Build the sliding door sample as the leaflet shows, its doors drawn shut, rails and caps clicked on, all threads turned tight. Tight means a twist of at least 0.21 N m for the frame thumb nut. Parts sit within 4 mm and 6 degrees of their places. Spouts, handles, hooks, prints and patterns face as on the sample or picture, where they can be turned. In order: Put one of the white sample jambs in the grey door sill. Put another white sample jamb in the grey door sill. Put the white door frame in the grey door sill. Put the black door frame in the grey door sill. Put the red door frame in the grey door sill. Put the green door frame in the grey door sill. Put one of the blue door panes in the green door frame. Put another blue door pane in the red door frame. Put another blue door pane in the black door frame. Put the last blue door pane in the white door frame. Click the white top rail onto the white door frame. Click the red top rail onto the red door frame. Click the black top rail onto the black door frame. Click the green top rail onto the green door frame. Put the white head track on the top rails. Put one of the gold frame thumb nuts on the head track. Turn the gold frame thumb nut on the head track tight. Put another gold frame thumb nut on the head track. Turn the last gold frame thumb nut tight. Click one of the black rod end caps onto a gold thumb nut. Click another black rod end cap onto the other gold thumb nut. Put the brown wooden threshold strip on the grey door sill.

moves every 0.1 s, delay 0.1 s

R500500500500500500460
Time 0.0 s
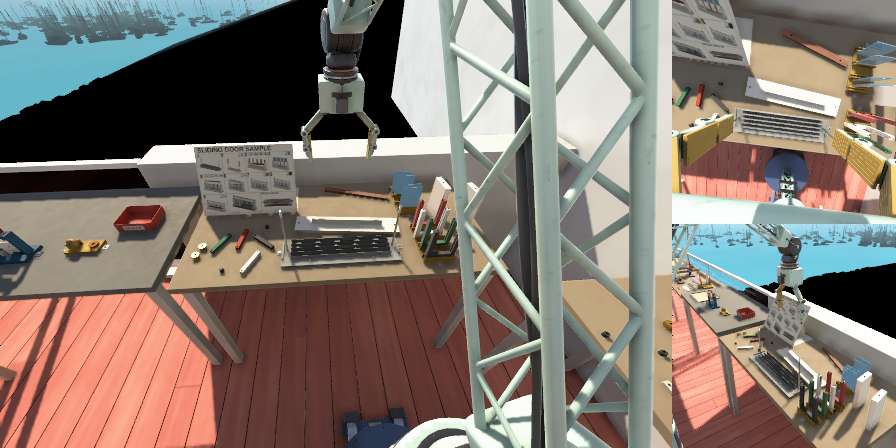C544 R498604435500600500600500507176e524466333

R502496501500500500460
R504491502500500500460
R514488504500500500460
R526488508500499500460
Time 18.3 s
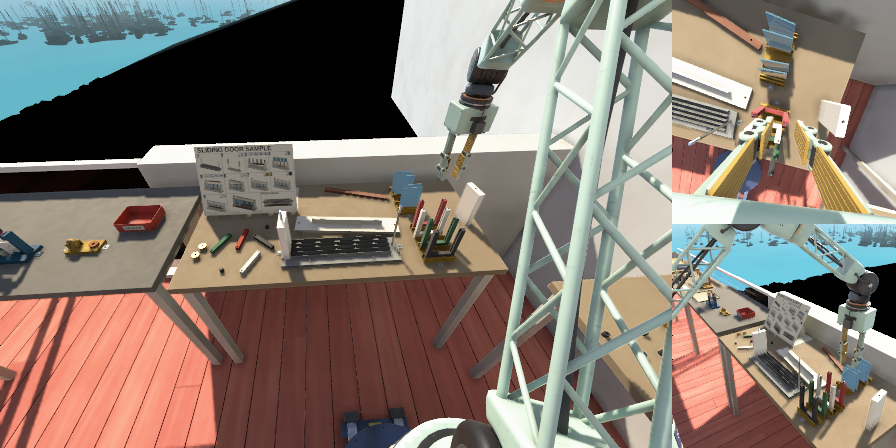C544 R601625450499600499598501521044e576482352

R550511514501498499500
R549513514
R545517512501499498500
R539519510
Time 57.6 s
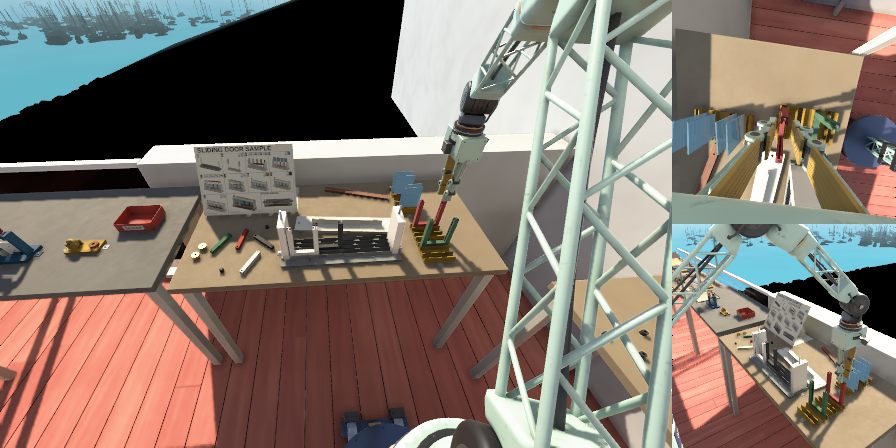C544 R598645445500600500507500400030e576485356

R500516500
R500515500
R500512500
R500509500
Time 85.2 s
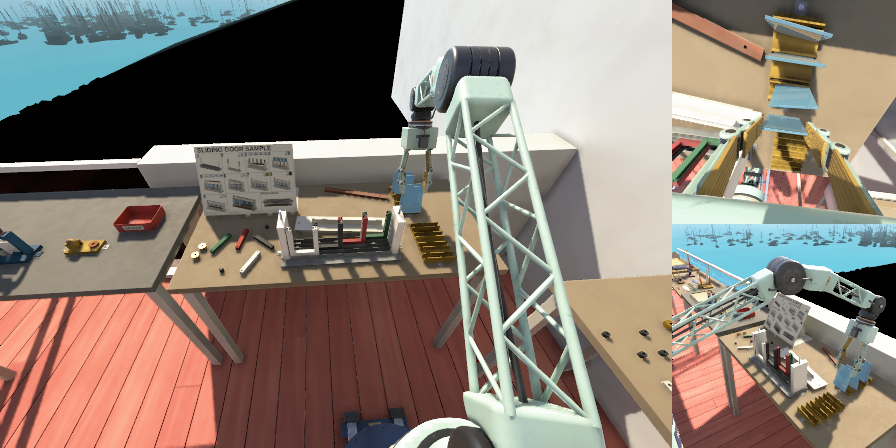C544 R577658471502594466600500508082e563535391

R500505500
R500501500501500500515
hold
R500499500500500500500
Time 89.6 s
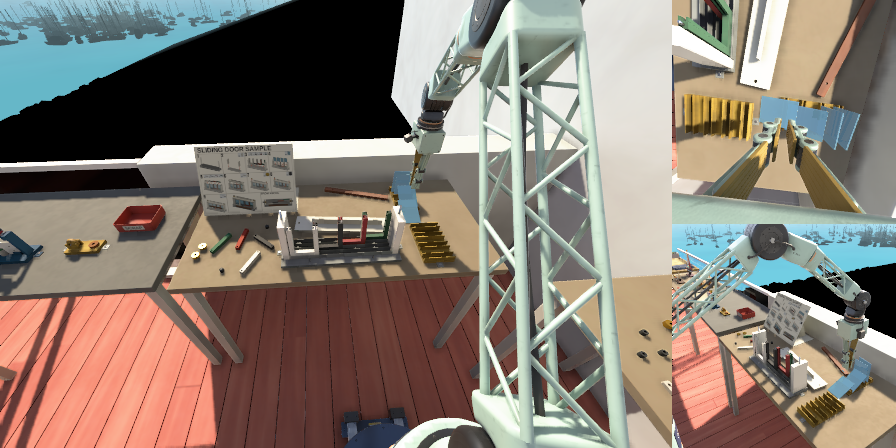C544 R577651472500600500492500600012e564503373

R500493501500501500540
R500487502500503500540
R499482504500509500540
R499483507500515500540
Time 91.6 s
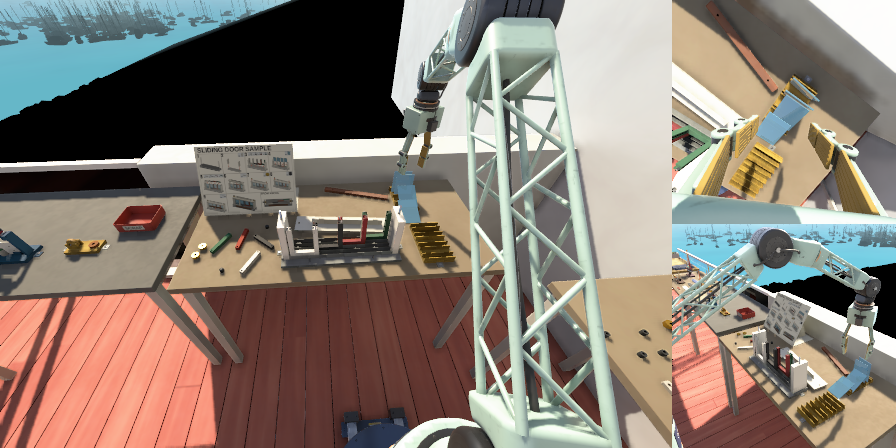C544 R575640487500600499587500549098e562510378

R499503508501518500500
R499504508501518500500
R499507508501517500500
R499511508500516500500
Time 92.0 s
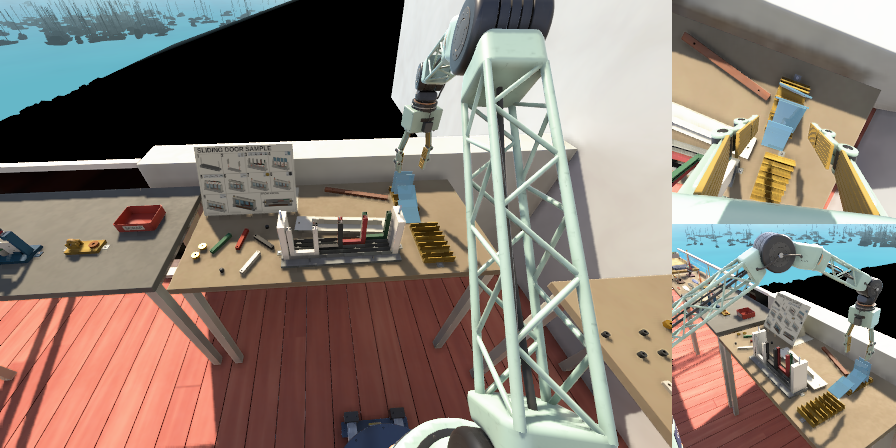C544 R574642491500600500597500523098e562514381

R499515506500512500500
R499517505501508500500
R500514502
R500508500
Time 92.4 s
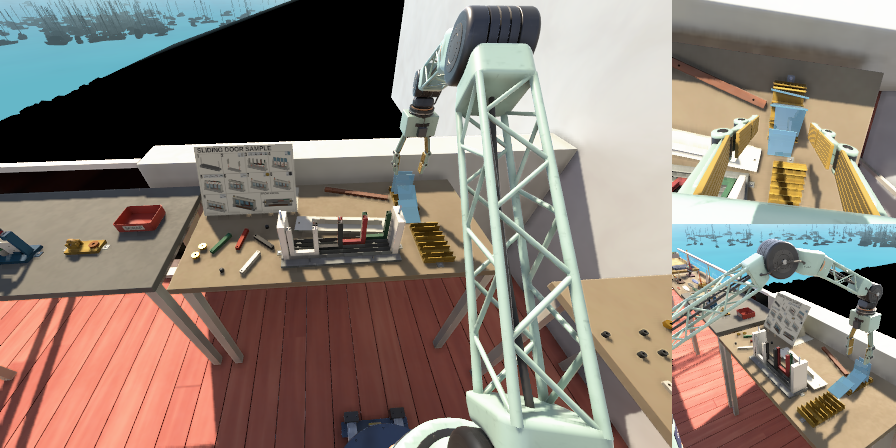C544 R574649493500600500600500507098e562520384

R500502499
R500500500
R500500501500500500500
R500500500
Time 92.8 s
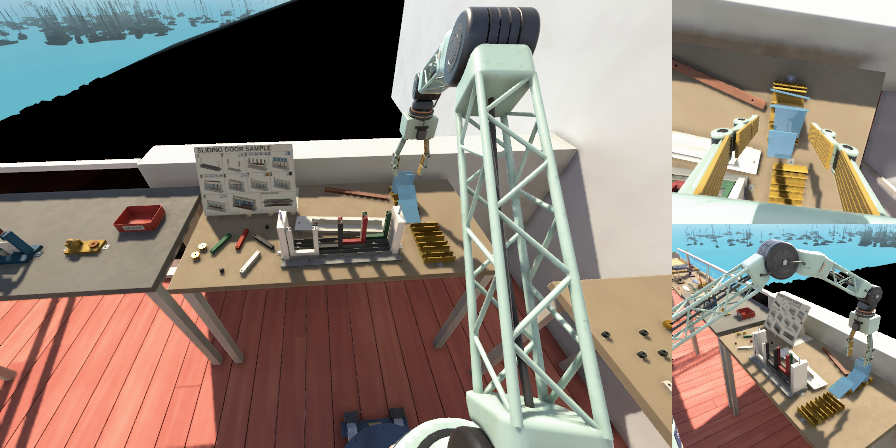C544 R574650493500600500600500507098e562520384

hold
hold
hold
R500494498498500500500
R501491494496500500500
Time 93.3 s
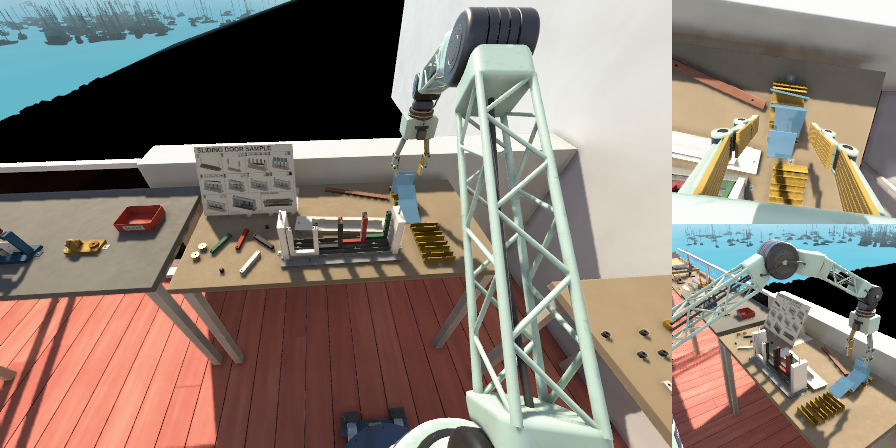C544 R574650493500600500600500507098e562520384

R502497486490500499500
R503508478484500499500
R503519474481500499500
R503526473480499499500
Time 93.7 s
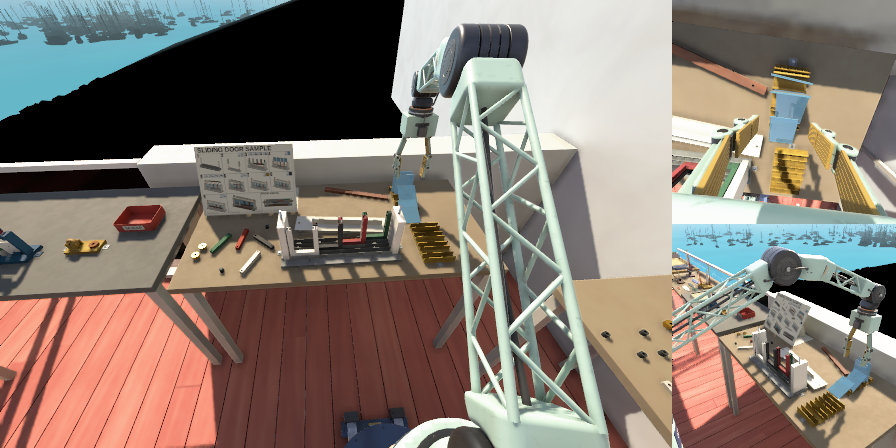C544 R575650486501599484600500507098e562526387

R502536477482499499500
R502543481485500498500
R502539488490500499500
R500530495
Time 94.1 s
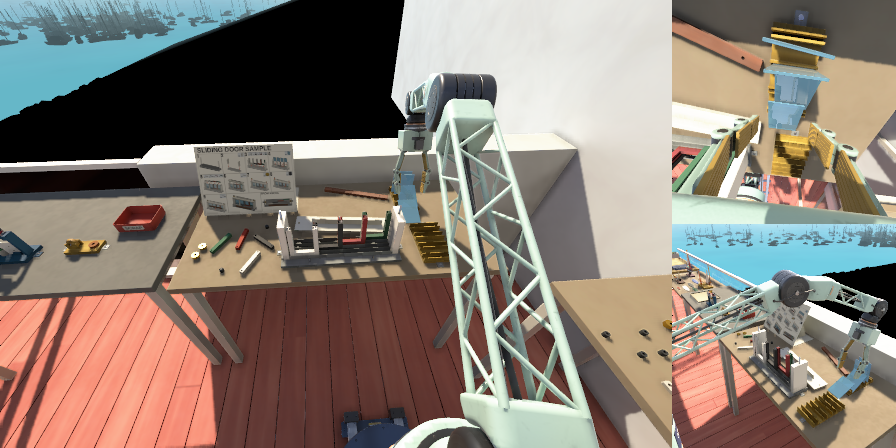C544 R576665476503592462600500507098e562548396

R500518498
R500509499
R500504500
hold
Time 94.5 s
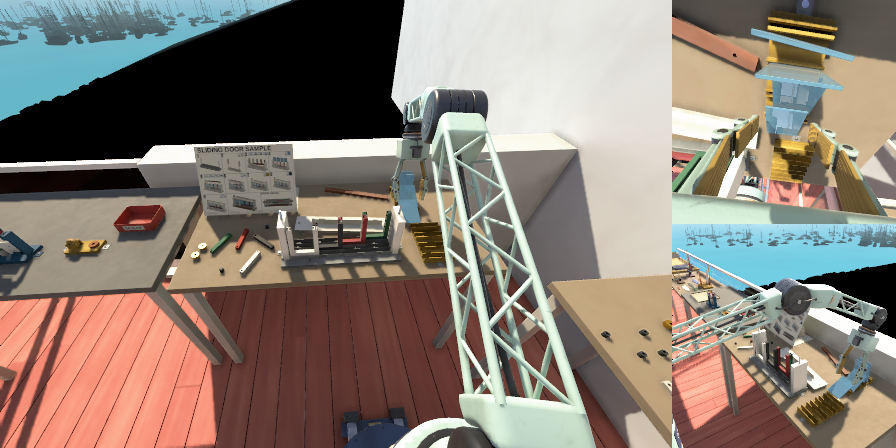C544 R576672476503591460600500508098e563556399

hold
hold
hold
R500505500
R500510500499500500500
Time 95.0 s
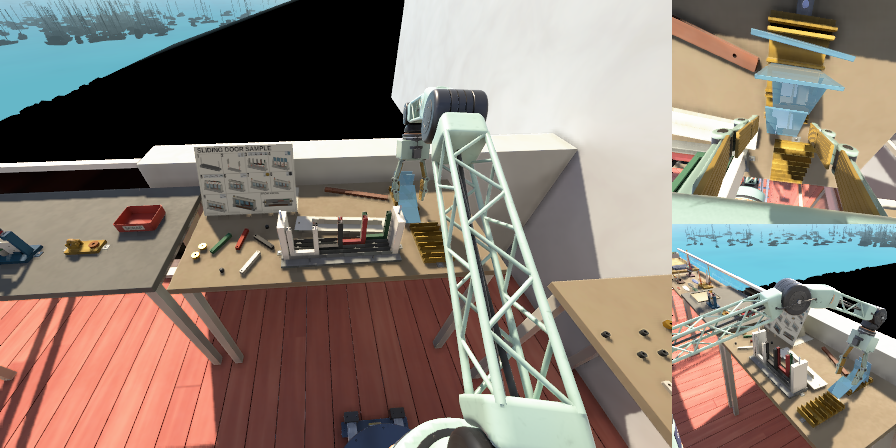C544 R576672476503592460600500508098e563556399

R500514500
R500514501
R500512501
R500511500
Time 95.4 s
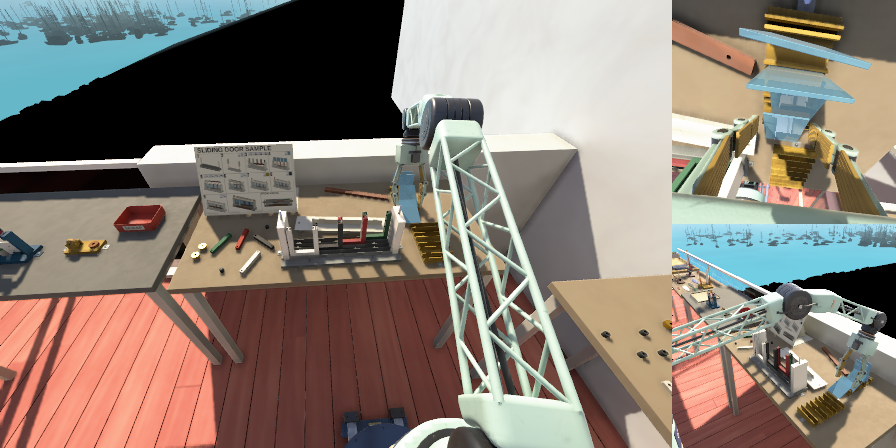C544 R576678476503591459600500508098e563561400

hold
R500501500
hold
R500500500501500500460
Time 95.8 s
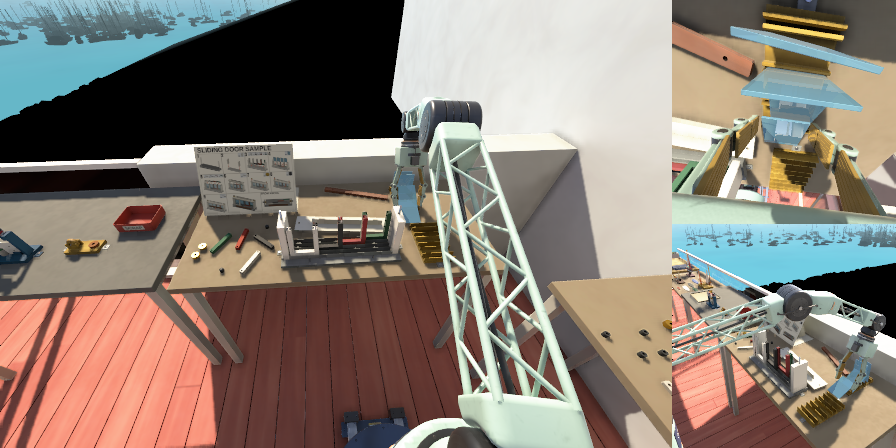C544 R576680476503591459600500508098e563563400

R500500500500500500460
R500499500500500500460
R500501500
R500500500500500500460
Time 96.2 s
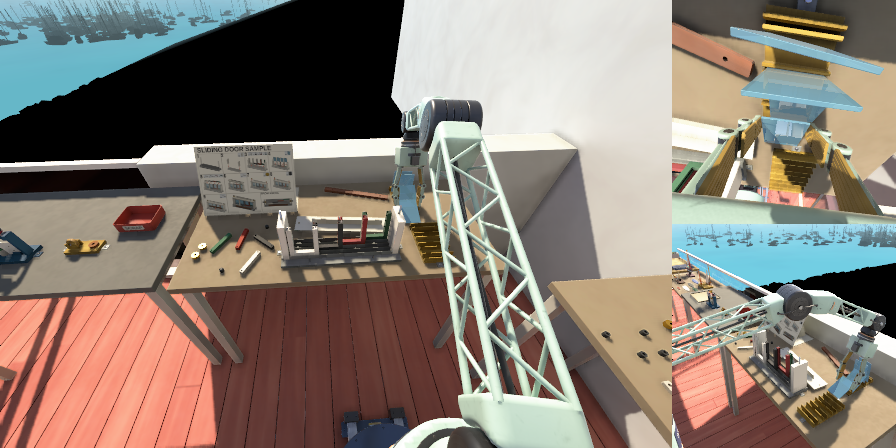C544 R576680476503591459600500508083e563562400

R500500500500500500490
R500500500500500500490
R500500500500500500490
hold
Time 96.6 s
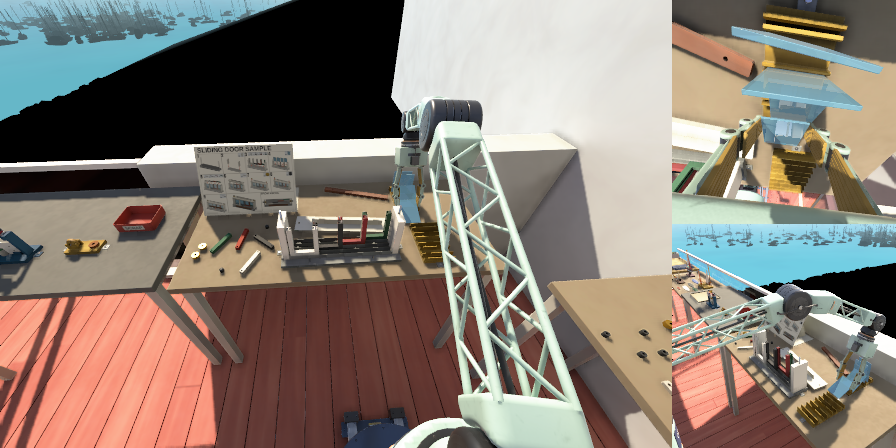C544 R576680476503591459600500508082e563562400

hold
hold
hold
hold
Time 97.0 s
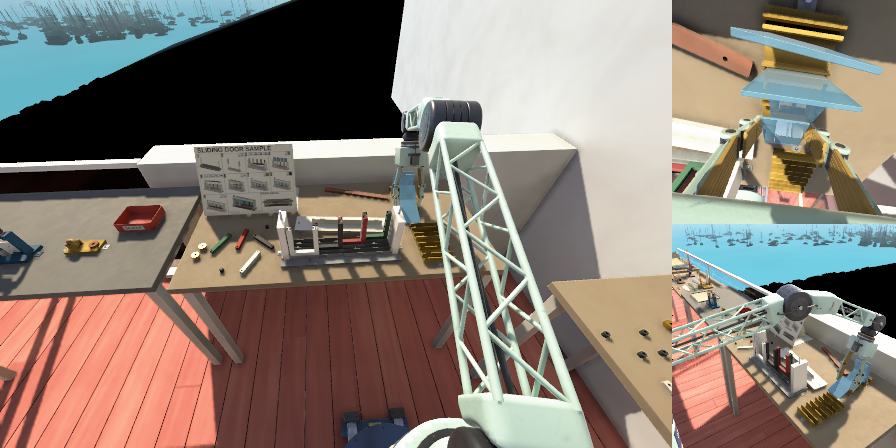C544 R576681476503591459600500508082e563562400

R500493500
R500485499
R501473496502500500500
R503467492503500500500
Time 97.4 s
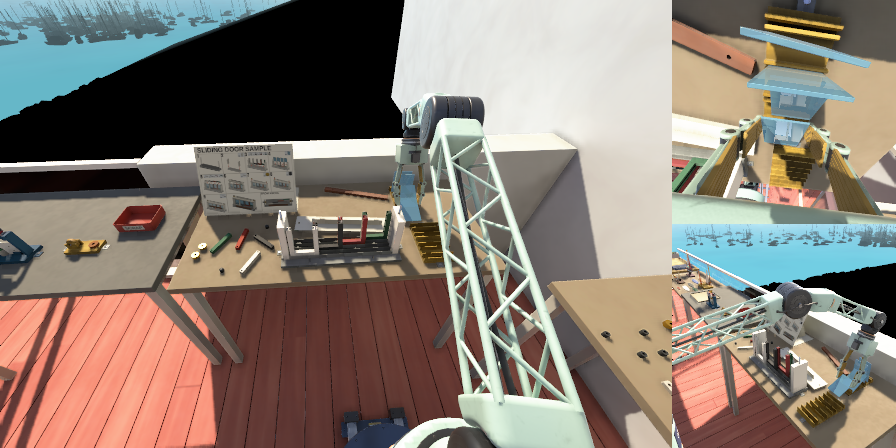C544 R576676475503591460600500508082e563560400

R505469485505500500500
R506479480507500501500
R507483478508500501500
R508483478508500501500
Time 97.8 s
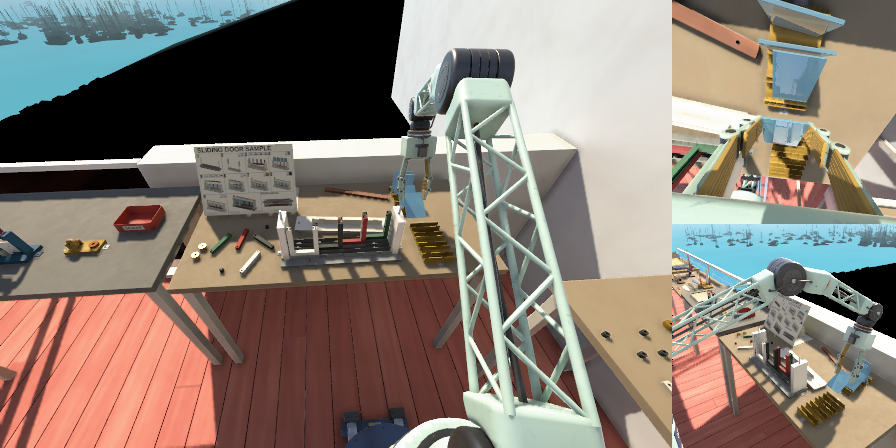C544 R578665468503595468600500508082e564536392

R508485474509500501500
R509487471510500501500
R510487468511500501500
R511488465511501502500
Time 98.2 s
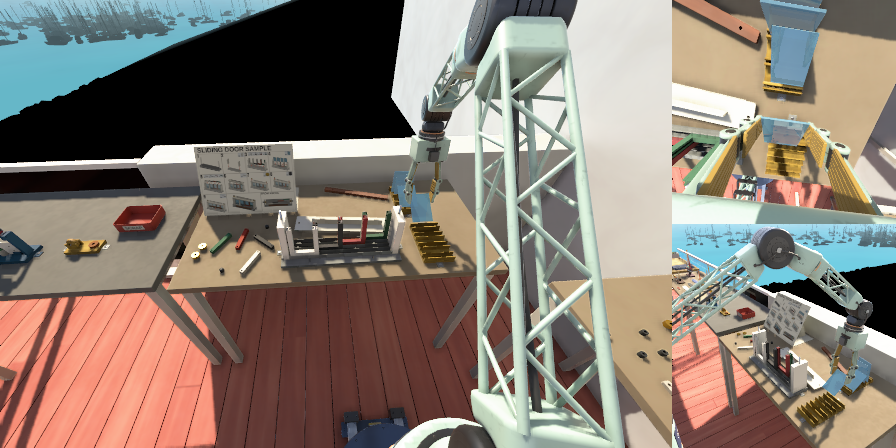C544 R582659457502599484600499508082e566510378

R512490462512501502500
R513493460513500502500
R513497458514499501500
R511504465511500501500
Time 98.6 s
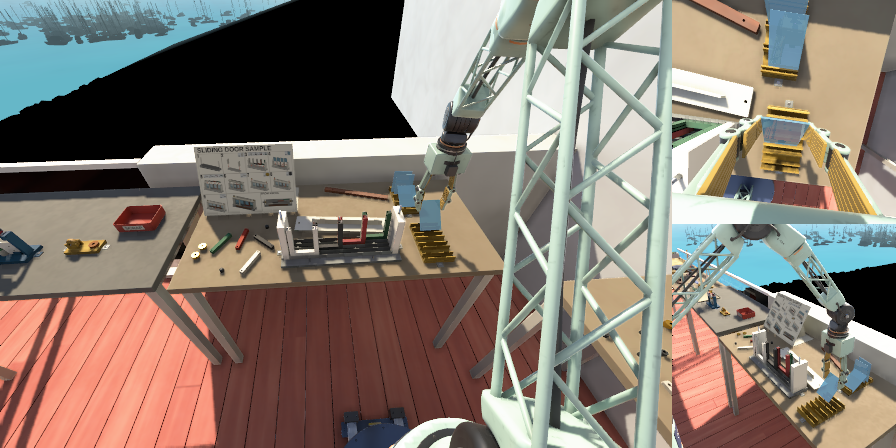C544 R588656439499600506600500508082e571487359

R507511477506500501500
R503513490501500501500
R500509498
R500504501
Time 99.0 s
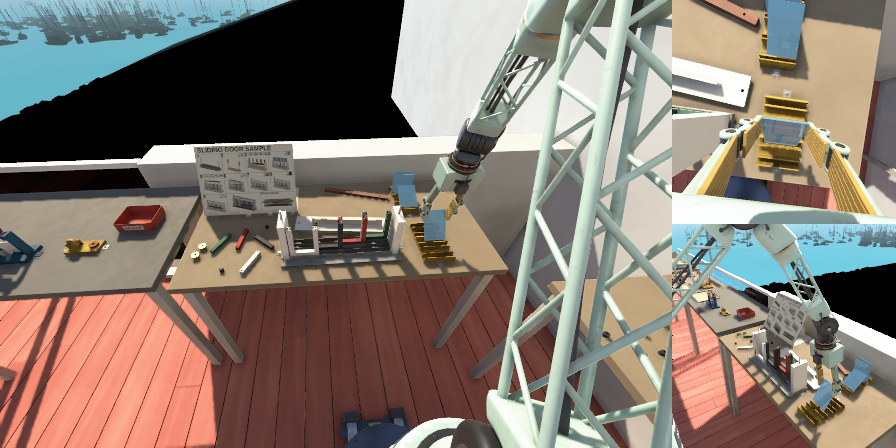C544 R590660430498599515600501508082e575480350

hold
hold
hold
hold
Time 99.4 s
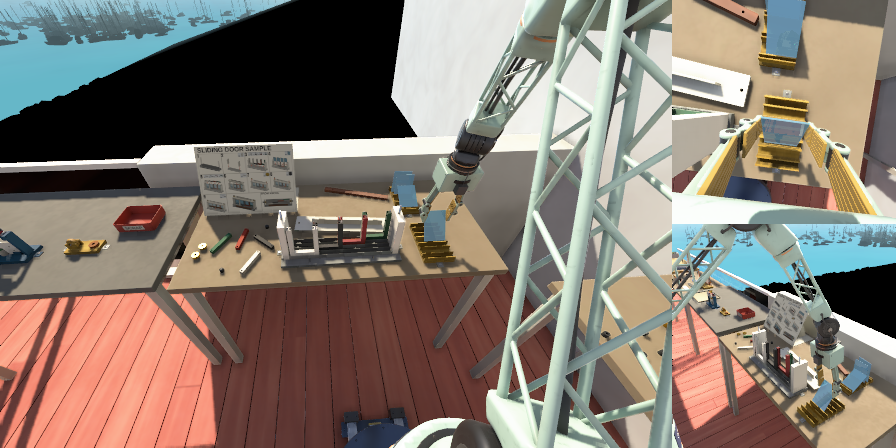C544 R591661431498599515600501508082e575481352

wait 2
R500505498
R500510497500500499500
R500511497
R500510496499501500500
